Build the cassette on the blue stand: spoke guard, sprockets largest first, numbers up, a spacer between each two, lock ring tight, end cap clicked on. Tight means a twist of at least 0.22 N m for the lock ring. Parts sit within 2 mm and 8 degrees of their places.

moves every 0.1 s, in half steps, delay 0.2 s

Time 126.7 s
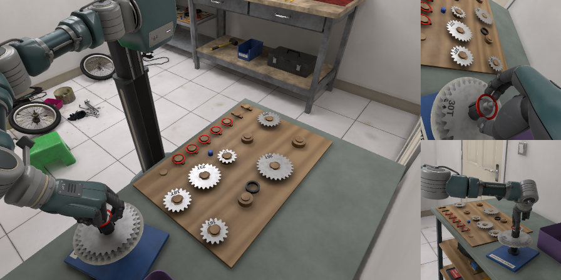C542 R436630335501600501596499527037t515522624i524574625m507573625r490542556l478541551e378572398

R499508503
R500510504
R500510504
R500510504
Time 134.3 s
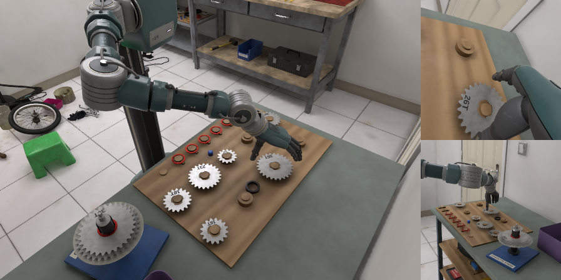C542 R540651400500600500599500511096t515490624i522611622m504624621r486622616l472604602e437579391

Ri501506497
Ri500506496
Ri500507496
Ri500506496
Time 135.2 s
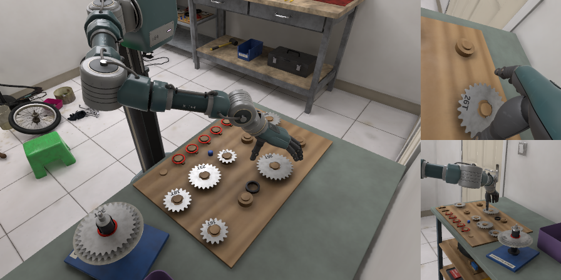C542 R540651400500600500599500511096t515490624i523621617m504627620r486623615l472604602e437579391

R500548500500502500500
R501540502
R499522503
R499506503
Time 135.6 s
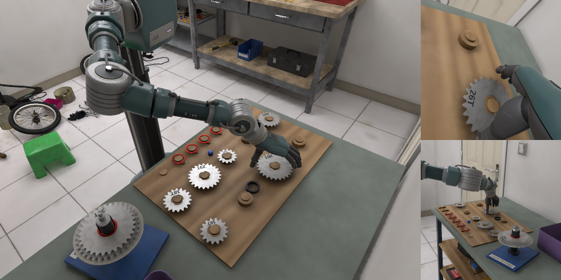C542 R540659399500600500600500510096t515490624i523625614m504627620r486623615l472604602e439582392

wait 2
Rt502508501m500489504r501491505
Rt503518503
Rt503519503m500491503
Rt500513502r500497501
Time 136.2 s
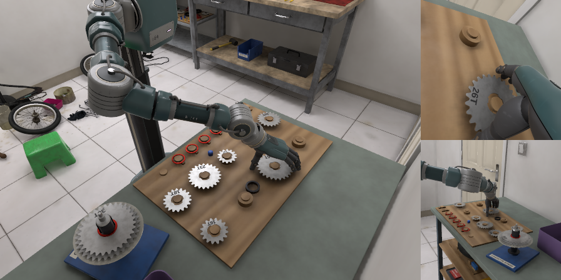C542 R540661399500600500600500510096t515490624i523625614m504627621r486623615l472604602e439584392

Rt497509502m500494501r501495501
Rt497508501m501492501r502494501
Rm501491502r502492502
Rm501490502r503491503
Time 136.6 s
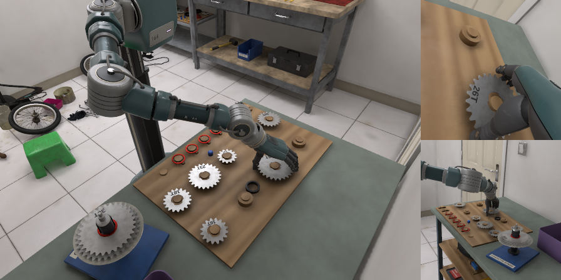C542 R540661399500600500600500510096t518500626i523625614m504618623r486616618l472604602e439584392

Rm501489503r503491504
Rm500490503
hold
hold
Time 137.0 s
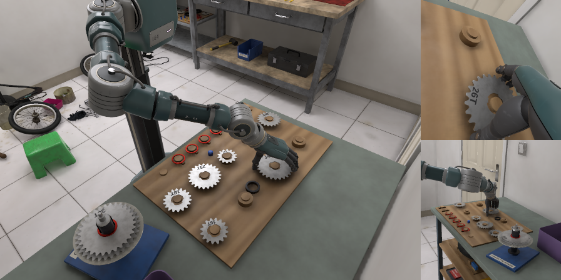C542 R540661399500600500600500510096t517498625i523625614m505614624r487613619l472604602e439584392

hold
hold
hold
R496500502
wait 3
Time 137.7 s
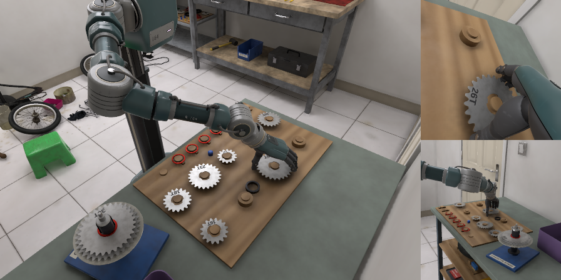C542 R540661399500600500600500510096t517497625i523625614m505613625r488612620l472604602e439584392

R496478500
R487456495500498500500
R460440481500496500500
R435440467500494500500e435474485
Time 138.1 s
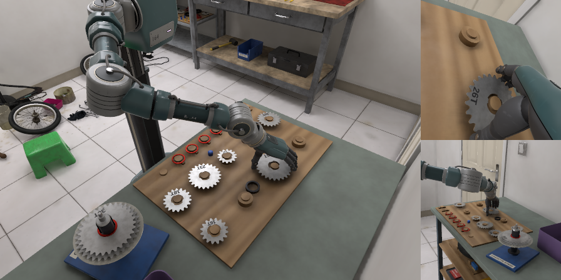C542 R540659398500600500599500510096t517497625i523625614m505613625r488612620l472604602e438583392

R418448457500494500500e422474486
R413456453500494500500
R412460451500492500500
R412462451500492500500
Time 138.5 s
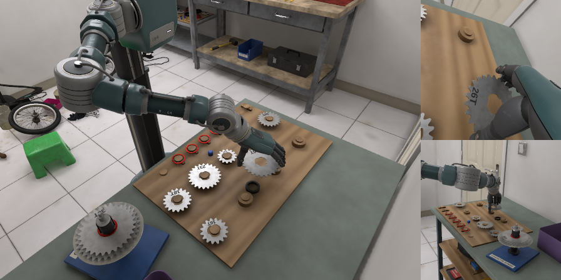C542 R528649392500600500599500513096t517497625i523625614m505613625r488612620l472604602e425578389

R411462454500492500500
R410462452500492500500
R410460452500490500500
R410460452500490500500
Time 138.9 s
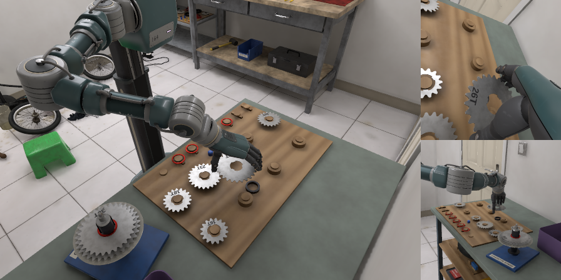C542 R510641381501600500598499519096t517497625i523625614m505613625r488612620l472604602e407576389

R412460451500492500500
R412462451500492500500
R412462451500492500500
R410462452500490500500
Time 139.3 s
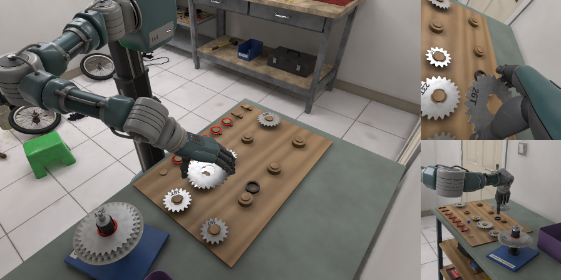C542 R491633370501600500597499525096t517497625i523625614m505613625r488612620l472604602e393574392

R410464450498490501500
R410468450498492501500
R410472450501492502500
R410476450500492500500
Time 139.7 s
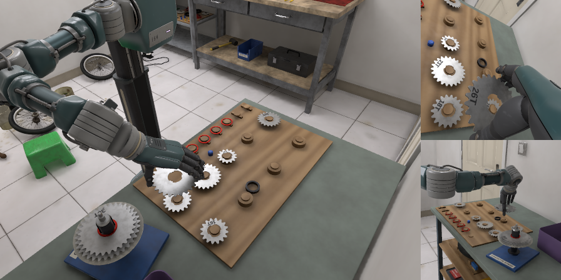C542 R470625358501600500595499532096t517497625i523625614m505613625r488612620l472604602e383573396

R407484449500492500500
R407492449500494500500
R409500448500494500500
R416508454498494501500
